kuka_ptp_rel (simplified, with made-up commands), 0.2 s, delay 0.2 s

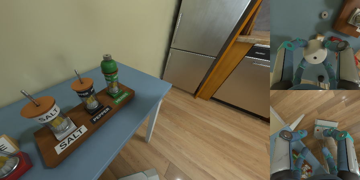R joints 77 110 -70 131 -71 85 76, 296 -413 1124, -1 0 -100, -80 59 1, 49, tips 0 -31 123, 32 0 123, 0 32 123, -32 0 123. L joints 81 82 -93 127 -92 68 -16, 356 324 992, 0 0 -100, 23 -97 0, 47, tips 0 30 123, 30 0 123, 0 -31 123, -31 0 123. Torso joints 526. Base. Head -13 42. Camera 157 -18 1127, 73 -16 -67, -22 -98 0

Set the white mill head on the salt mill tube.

R: PTP_REL {A1 -0.05, A2 0.00, A3 -0.05, A4 -0.02, A5 -0.05, A6 -0.07, A7 -0.04}
R: GRIP(49.8)
L: PTP_REL {A1 4.43, A2 -5.20, A3 2.51, A4 1.15, A5 3.86, A6 2.89, A7 6.90}
L: GRIP(32.5)
